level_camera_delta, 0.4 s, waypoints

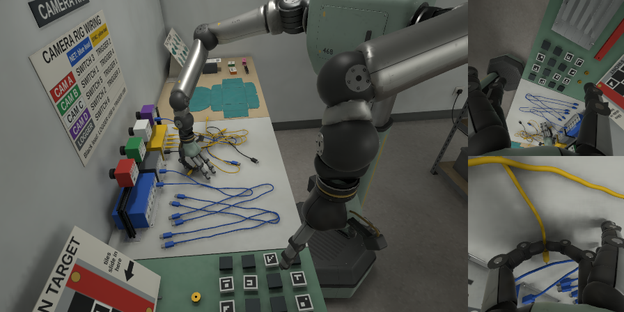R -218 781 903, 2 99 -11, 89 -7 -46, 0, tips 0 -11 129, 23 90 139, 0 6 131, -23 92 137. L 136 457 300, -1 100 0, -92 -1 -40, 126, tips 0 76 145, 23 -102 129, 0 -74 147, -23 -102 129. Base. Camera 791, -3 62 78, 100 5 0

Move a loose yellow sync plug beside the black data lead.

R512472504500491499500t500504498i500499500m500494497r500497501 L500500500t500500500i500500501r500500501 B500500500
